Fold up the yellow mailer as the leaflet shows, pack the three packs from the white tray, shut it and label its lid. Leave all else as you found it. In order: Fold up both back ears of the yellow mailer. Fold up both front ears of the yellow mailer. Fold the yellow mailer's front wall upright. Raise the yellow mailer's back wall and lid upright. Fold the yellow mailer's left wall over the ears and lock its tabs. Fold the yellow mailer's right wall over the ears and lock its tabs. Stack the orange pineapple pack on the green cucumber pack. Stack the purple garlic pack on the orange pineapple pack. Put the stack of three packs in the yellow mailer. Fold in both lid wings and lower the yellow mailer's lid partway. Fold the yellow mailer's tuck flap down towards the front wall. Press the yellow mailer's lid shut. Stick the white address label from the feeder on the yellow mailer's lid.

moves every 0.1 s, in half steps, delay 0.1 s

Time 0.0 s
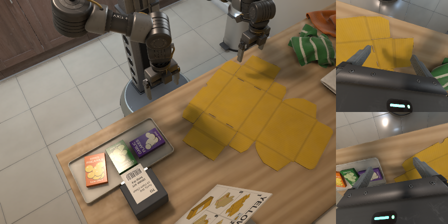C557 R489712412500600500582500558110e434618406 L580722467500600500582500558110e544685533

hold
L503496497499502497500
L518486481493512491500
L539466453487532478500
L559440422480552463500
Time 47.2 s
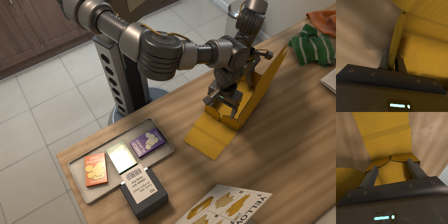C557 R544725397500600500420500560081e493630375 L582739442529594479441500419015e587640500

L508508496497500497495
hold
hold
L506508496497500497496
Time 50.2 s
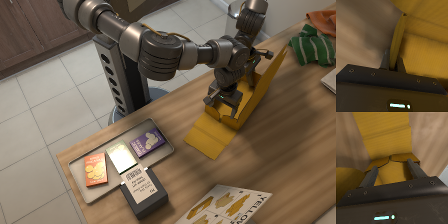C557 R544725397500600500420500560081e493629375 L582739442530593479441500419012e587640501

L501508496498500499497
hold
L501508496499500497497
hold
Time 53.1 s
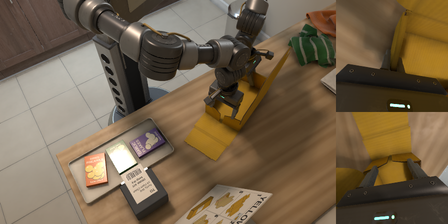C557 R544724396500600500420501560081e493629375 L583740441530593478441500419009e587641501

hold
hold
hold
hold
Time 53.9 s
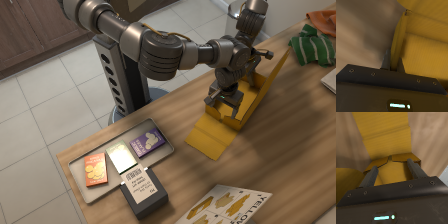C557 R544724396501600500420501559081e493629375 L583740441531592478441500419010e587641501

L505530498
L505540498
L505548498
L505550498
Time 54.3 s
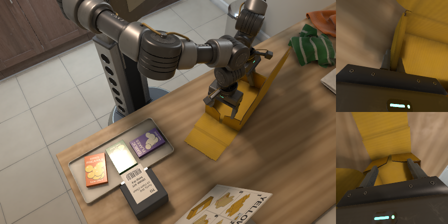C557 R544724396501600500420501560081e494629375 L583740441532592477441500419010e587642501

L507550498
hold
R506504496 L506506496500500500500
hold
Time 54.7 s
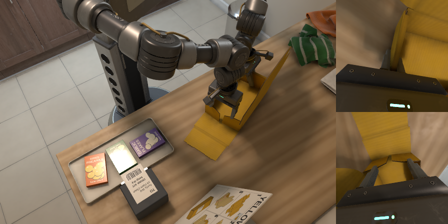C557 R544724396501600500420501560081e493629375 L583741442529593479441500419010e587642501

hold
R500504500
hold
hold
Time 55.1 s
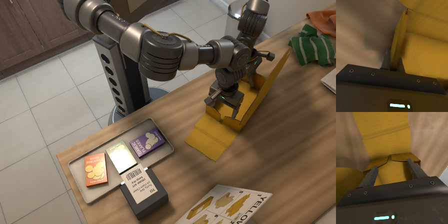C557 R545724396500600500420500560081e493629375 L583740441529593479441500419010e587642501

R503502503500500500496 L502512501499498497505
R505496508 L502514501
R506484507500500500496 L502516501
R501474496500494500496
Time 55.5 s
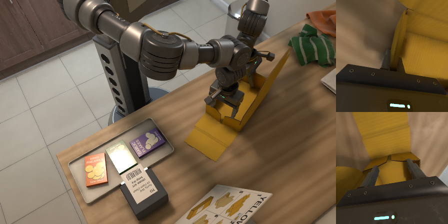C557 R545724397500600500420501560076e494628376 L583740441529593479441501419009e587642501

R488478470496466494500
R473488445490434486496
R459502433487420484500
R453512436484416486496e432482447
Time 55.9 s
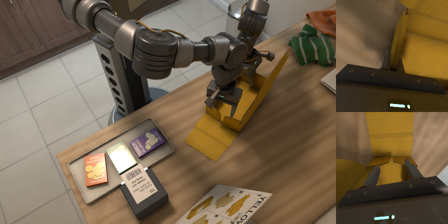C557 R541719389508600496405509531069e485623367 L583740441529593479441500419009e587642501

R456526439481416489500e435494452
R461536443478418490496e439506458
R463546444476418491500e440522461
R467550445473418492496e436538461
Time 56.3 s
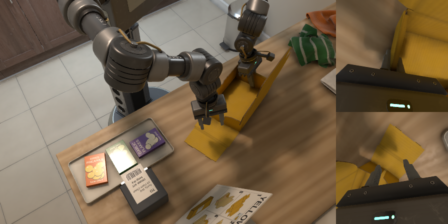C557 R532724378519598491404516477061e474623360 L583740441529593479441500419009e587642501

R471552446470418493500e429558461
R471548451470426493496e430552465
R482532468481452495500e454530481 Le498510499
R496512488492482499496e484512492
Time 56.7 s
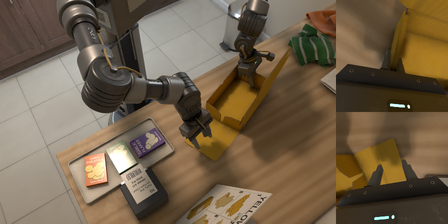C557 R525735366532593485438509422053e458633352 L583740441529593479441501419009e587642501

Re499504497
R504502501500500500496
hold
R501502498500500500496
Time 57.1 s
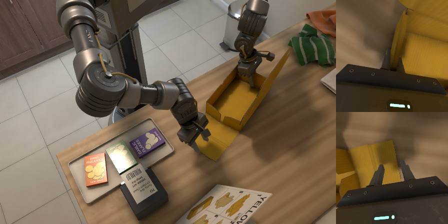C557 R525735366533593484441508420045e458634352 L583740441529593479441500419009e587642501

hold
R503502499500502500495
R502508501
R502522501
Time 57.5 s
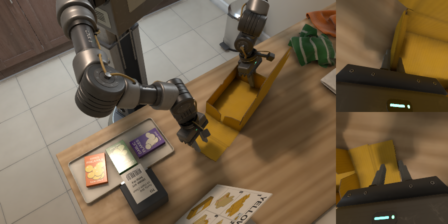C557 R524736366533593484440508420036e458634352 L583740441529593479441501419009e587642501

R502530501
R504532501
R504526506
R509514510
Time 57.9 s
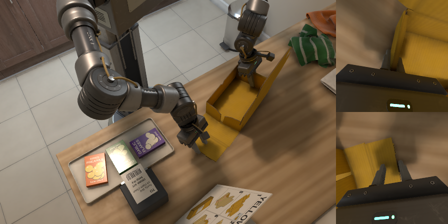C557 R525741366533593484440508420036e459638352 L583740441529593479441501419009e587642501

R512508513
hold
hold
hold
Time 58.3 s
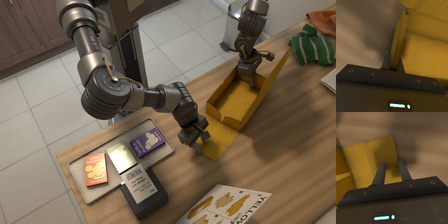C557 R525742367533593483440507420036e460639353 L583740441529593479441501419009e587642501

R508498507 L502516501
R510486508e504482500
R511472510
R513460516
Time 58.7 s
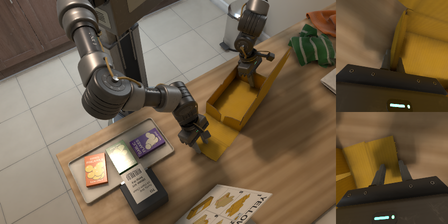C557 R525741367533593483440507420037e461637353 L583740441529593479441501419009e587642501

R518456521
R522454527505498498500
R529456536508498496500
R533460544508500495500
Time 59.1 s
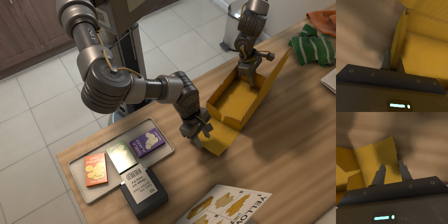C557 R527730370533593484440507420037e463630354 L583740441529593480441501419009e587642501

R535462545508500495500
R527464536508498495500
R498468495505498498500
R468476450499500502500
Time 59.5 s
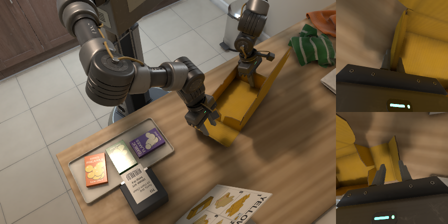C557 R533722377536593488441512420036e463625354 L583740441529593479441500419009e587642501

R450496428494500504500e444484479
R450516428492500505500
R457538437491500507500
R468556450491500507500
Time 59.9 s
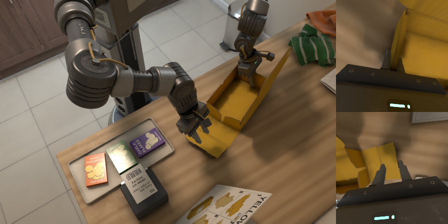C557 R522722363533593483440507420036e453625350 L583740441529593479441501419009e587642501

R481574470493500506500e498554495
R492578486494502504500e506564500
R498554495e506546502
R501520498497500501500e502518501
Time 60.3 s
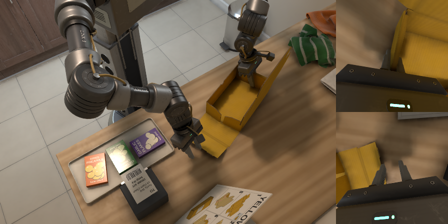C557 R518737358529593479440501420036e453636350 L583740441529593479441501419009e587642501

hold
hold
hold
hold
